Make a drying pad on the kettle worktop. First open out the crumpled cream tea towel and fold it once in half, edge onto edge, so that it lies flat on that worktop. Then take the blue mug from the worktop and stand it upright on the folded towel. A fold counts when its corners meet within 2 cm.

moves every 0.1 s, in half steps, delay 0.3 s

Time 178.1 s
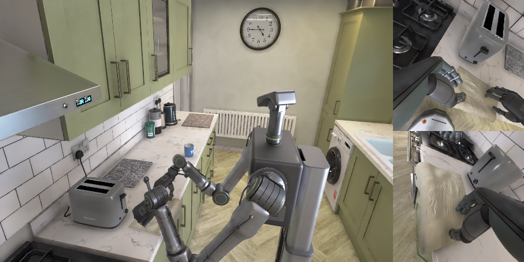C522 R457727536500600500421500439054t518520648i525591650m505592649r485592645l467595630e541724552 L448695479516561577581447525025t518465648i525423649m505423649r485423644l467420630e503718416

R483502563500492498500t499500500
R481502569500492500500
R481502569500490500500
R481502571500490500500i500499500
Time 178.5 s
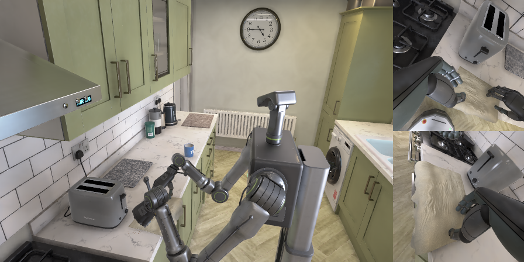C522 R456727541500600500423500436055t519520648i525592650m505592649r485592645l467595630e539723559 L448695479516561577581447525025t518465648i525423649m505423649r485423644l467420630e503718416

R481502573500490500500
R479502575500492500500
R479502579500494500500
R478502583500496498500
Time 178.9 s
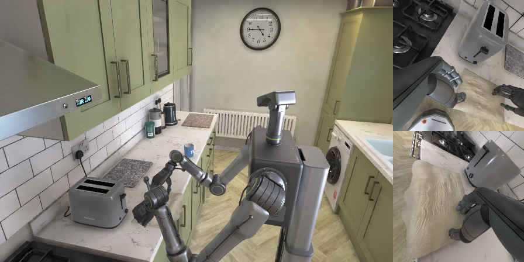C522 R452727551500600500427500432055t518520648i525593649m505592649r485592645l467595630e537720573 L448695480516561577581447525025t518465648i525423649m505423649r485423644l467420630e503718416

R478502587500496498500
R480502587
R480502589500498500500
R480502589500498500500m501500500
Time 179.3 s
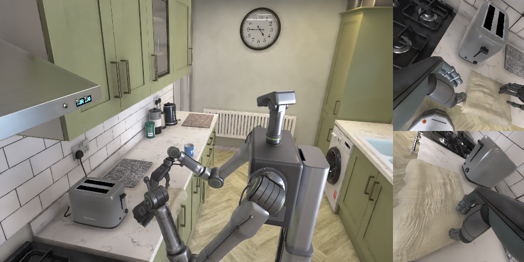C522 R448727565500600500430500428055t518520648i525592649m505592649r485592645l467595630e535714588 L448695480516561577581447525025t518465648i525423649m505423649r485423644l467420630e503718416

R480502589500498500500
R482502589500498500500
R484500591500498500500m499500500
R488500596502498500500
